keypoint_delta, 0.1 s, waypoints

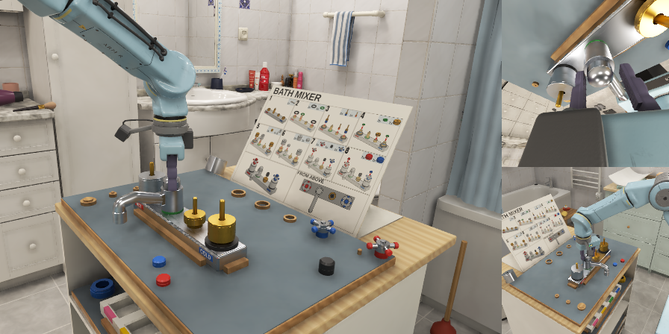R -150 263 748, 0 100 0, 23 0 -97, 45. Base. Camera 1179, 1 30 95, 100 -4 0

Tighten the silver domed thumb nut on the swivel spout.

R488500493463501475537501523 B501500500
